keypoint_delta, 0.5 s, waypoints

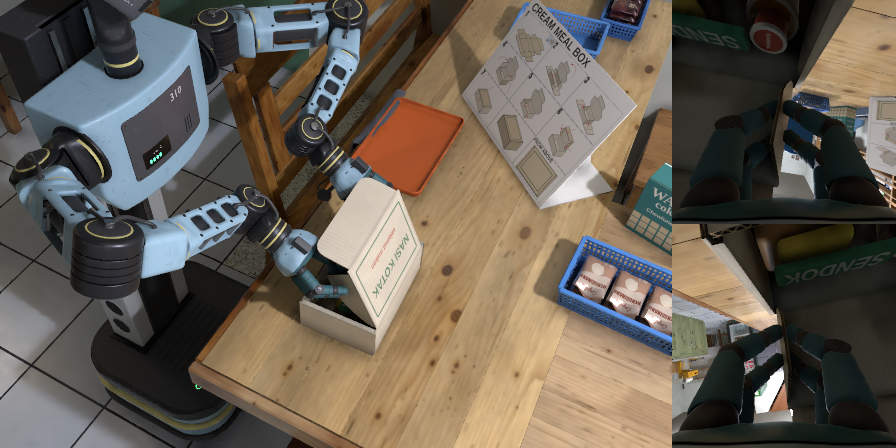R 14 995 702, 76 53 -37, 53 -18 83, 0, tips 19 -7 130, 19 7 130, -19 7 131, -19 -6 131. L 109 993 876, 73 53 -44, 41 18 90, 0, tips 19 5 131, 19 -9 131, -19 -9 131, -19 5 130. Base. Camera 1139, 1 76 65, 100 -1 0

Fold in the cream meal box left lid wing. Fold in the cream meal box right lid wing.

R472542499529452504523456507t500511495i500483490m500482490r500520489 L486544525513453474507457477t500488494i500519490m500518490r500483491 B500500500
